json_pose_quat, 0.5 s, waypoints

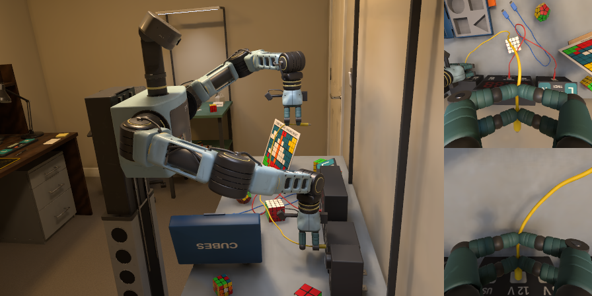R 502 -111 34, -1 0 -100, 1 100 0, 0, tips 19 -5 109, 19 7 109, -19 7 109, -19 -7 109. L 462 150 340, 0 0 -100, 0 100 0, 0, tips 19 5 109, 19 -7 109, -19 -8 108, -19 6 108. Base. Camera 459 -1090 701, -19 93 -32, 98 17 -8
{"right": {"position": [0.502, -0.111, 0.034], "rotation": [0.004, -0.007, -1.000, 0.000], "gripper": 0.000, "thumb": [0.019, -0.005, 0.109], "index": [0.019, 0.007, 0.109], "middle": [-0.019, 0.007, 0.109], "ring": [-0.019, -0.007, 0.109]}, "left": {"position": [0.462, 0.150, 0.340], "rotation": [0.001, 0.001, 1.000, 0.000], "gripper": 0.000, "thumb": [0.019, 0.005, 0.109], "index": [0.019, -0.007, 0.109], "middle": [-0.019, -0.008, 0.108], "ring": [-0.019, 0.006, 0.108]}, "base": [0.000, 0.000, 0.000]}

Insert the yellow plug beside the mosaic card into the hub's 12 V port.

{"right": {"position": [0.515, -0.111, 0.036], "rotation": [0.001, -0.003, -1.000, -0.001], "thumb": [0.019, 0.004, 0.102], "index": [0.019, -0.007, 0.098], "middle": [-0.019, -0.007, 0.097], "ring": [-0.019, 0.007, 0.097]}, "left": {"rotation": [0.000, 0.001, 1.000, 0.000], "thumb": [0.019, -0.004, 0.101], "index": [0.019, 0.007, 0.098], "middle": [-0.019, 0.004, 0.098], "ring": [-0.019, -0.006, 0.098]}}
